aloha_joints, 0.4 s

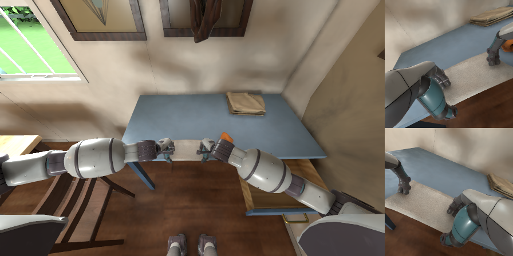R joints 28 42 -56 124 16 -73 70, 480 -64 842, -8 21 -97, 100 -1 -8, 62, tips 21 17 154, 30 99 154, 6 99 154. L joints 56 56 -89 124 19 -60 89, 481 129 841, -7 -20 -98, -100 1 7, 62, tips 21 -17 153, 30 -99 155, 6 -100 155. Torso joints 569. Base. Head 0 50. Camera 104 0 1545, 64 0 -77, 0 -100 0
[0.970, 0.985, -1.549, 2.170, 0.338, -1.042, 1.549, 0.52, 0.021, -0.017, 0.153, 0.030, -0.099, 0.155, 0.006, -0.100, 0.155, 0.489, 0.741, -0.980, 2.156, 0.281, -1.272, 1.225, 0.52, 0.021, 0.017, 0.154, 0.030, 0.099, 0.154, 0.006, 0.099, 0.154, 0.569, 0.000, 0.000, 0.000, -0.001, 0.873]

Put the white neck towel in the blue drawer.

[0.947, 0.988, -1.558, 2.171, 0.253, -1.027, 1.596, 0.52, 0.021, -0.017, 0.153, 0.030, -0.099, 0.155, 0.006, -0.099, 0.155, 0.466, 0.744, -0.987, 2.152, 0.221, -1.232, 1.230, 0.52, 0.021, 0.017, 0.154, 0.030, 0.099, 0.154, 0.006, 0.100, 0.154, 0.568, 0.000, 0.000, 0.000, 0.000, 0.873]
